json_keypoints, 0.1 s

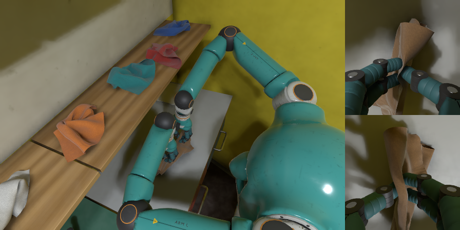R 435 -127 915, 10 2 -99, -99 10 -10, 0, tips 0 -8 143, 12 7 145, -12 8 145. L 451 -11 917, 11 -3 -99, 99 -8 11, 0, tips 0 7 144, 12 -7 145, -12 -8 145. Base. Camera 173 393 1659, 34 -61 -71, -91 -42 -7
{"right": {"points": [422.5, -129.4, 1034.8, 444.7, -128.2, 916.4, 424.9, -126.2, 914.4], "thumb": [0.0, -7.5, 143.3], "index": [11.5, 7.0, 145.1], "middle": [-11.5, 7.5, 145.4]}, "left": {"points": [438.0, -7.2, 1036.8, 460.6, -11.6, 918.6, 440.8, -10.1, 916.4], "thumb": [0.0, 6.5, 143.6], "index": [11.5, -7.4, 145.0], "middle": [-11.5, -7.6, 145.2]}, "base": [0.0, 0.0, 0.000]}

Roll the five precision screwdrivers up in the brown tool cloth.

{"right": {"points": [422.1, -129.2, 1036.3, 444.3, -127.9, 918.0, 424.5, -126.0, 915.9], "thumb": [0.0, -5.3, 142.4], "index": [11.5, 5.3, 144.4], "middle": [-11.5, 6.3, 144.7]}, "left": {"points": [438.1, -6.9, 1037.9, 460.7, -11.3, 919.7, 440.8, -9.8, 917.6], "thumb": [0.0, 5.1, 143.0], "index": [11.5, -6.3, 144.3], "middle": [-11.5, -6.3, 144.4]}, "base": [0.2, 0.0, 0.000]}
